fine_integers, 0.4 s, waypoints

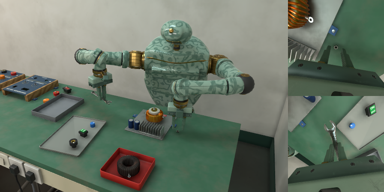R 499 -353 131, 0 0 -100, 77 -63 0, 13. L 555 43 33, 0 -1 -100, -2 100 -1, 34. Base. Camera 1545 43 694, -88 -15 -45, -17 99 0
49935,-35332,13102,28376,13440,-15,1329,55499,4276,3329,255,-31398,195,3383,0,0,0

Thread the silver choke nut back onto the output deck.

49923,-35329,13138,28375,13438,-15,4,55501,4272,1514,250,-31457,115,3383,3,-2,0
